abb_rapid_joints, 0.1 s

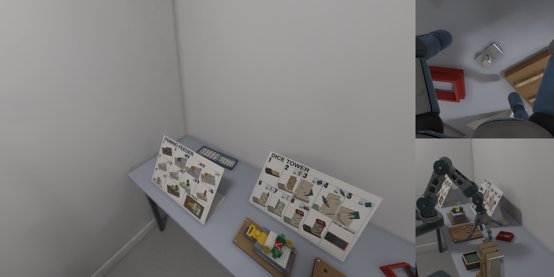R joints 106 -58 21 123 -5 28 -118, 275 -409 59, 15 -5 -99, 30 95 0, 122, tips 0 -70 158, 124 0 138, 0 70 157, -124 0 138. Torso joints 585. Base. Camera 24 188 772, 78 23 -58, 29 -96 0
MoveAbsJ [106.4,-58.3,21.2,122.6,-5.2,28.5,-117.9], vmax, fine, tool0;
g_MoveTo 121.7;
Set_thumb [0.0,-70.2,157.6];
Set_index [123.7,0.0,138.4];
Set_middle [0.0,70.4,157.4];
Set_ring [-123.9,0.0,138.1];
Set_torso [585.4];
Set_base [0.0,0.0,0.0];

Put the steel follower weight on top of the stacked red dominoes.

MoveAbsJ [106.3,-58.2,22.3,122.8,-5.1,27.1,-118.0], vmax, fine, tool0;
g_MoveTo 100.4;
Set_thumb [0.0,-58.2,157.6];
Set_index [123.5,0.0,138.9];
Set_middle [0.0,58.4,157.4];
Set_ring [-123.5,0.0,138.2];
Set_base [0.1,0.0,0.0];
